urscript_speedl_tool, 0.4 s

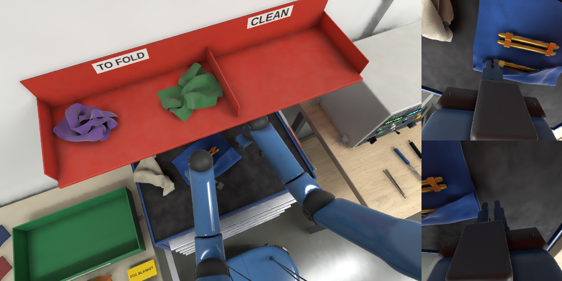R 118 952 449, -8 99 10, 78 0 62, 14. L -68 945 312, -10 99 12, 78 0 63, 4. Base. Camera 991, -2 90 44, 100 2 0

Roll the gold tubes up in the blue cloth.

speedl(in_tool([-0.007, -0.021, -0.005, 0.01, 0.00, -0.08]), a=5) # right
rq_move(217) # right
speedl(in_tool([0.000, 0.000, 0.000, 0.00, 0.00, 0.00]), a=5) # left
rq_move(245) # left
set_base([0.000, 0.000, 0.000])
